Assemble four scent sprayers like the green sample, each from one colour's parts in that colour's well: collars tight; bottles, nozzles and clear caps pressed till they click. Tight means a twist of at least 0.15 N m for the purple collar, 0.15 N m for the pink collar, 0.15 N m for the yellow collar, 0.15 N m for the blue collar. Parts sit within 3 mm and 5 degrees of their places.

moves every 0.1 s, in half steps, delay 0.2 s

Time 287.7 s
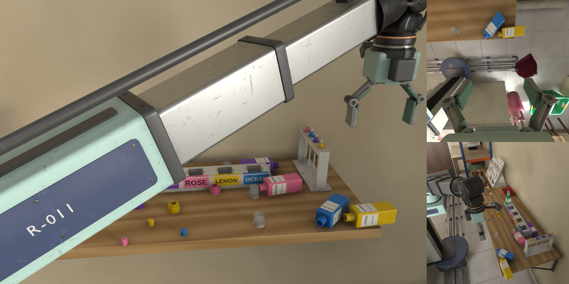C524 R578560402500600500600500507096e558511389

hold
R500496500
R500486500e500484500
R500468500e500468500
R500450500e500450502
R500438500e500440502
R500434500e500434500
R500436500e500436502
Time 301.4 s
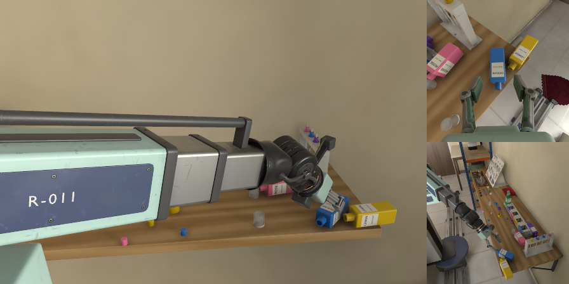C524 R563613420548571552574500432062e516566377

R516556518
R514548516
R508534510
R504518504
hold
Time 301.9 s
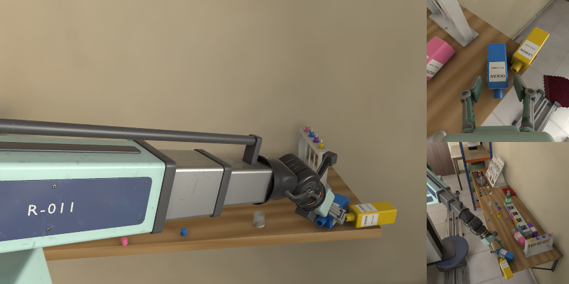C524 R567625424548571552574500432062e520577381

hold
R500500500500500500460
R500500500500500500460
R500500500500500500460
R500500500500500500460
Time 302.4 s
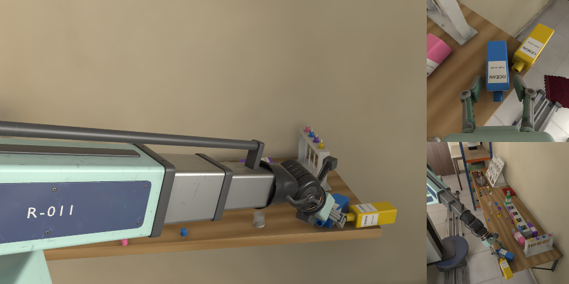C524 R567627425548571552574500432053e521578381

R502500500500500500490
R502500500500500500490
R500500500500500500490
hold
hold
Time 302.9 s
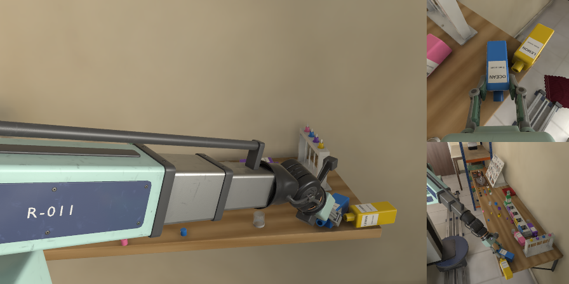C524 R567627424548571552574500432039e521578381

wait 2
R500470500
R500438502498498498500
R494402510492492492500
R484386522482482484500
R473380535469472473500
R467386545459462465500
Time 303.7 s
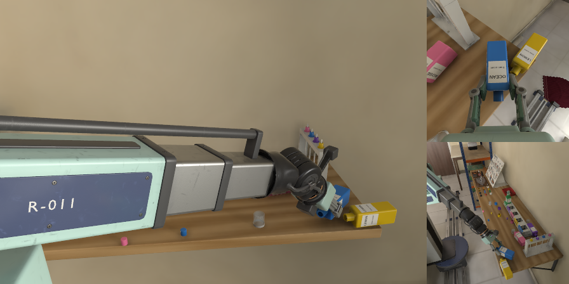C524 R566616425548571551575497434039e519566382

R463406553451456461500
R461426557449454459500
R459448557447452461500
R459462557447452463500
R459476555445452465500
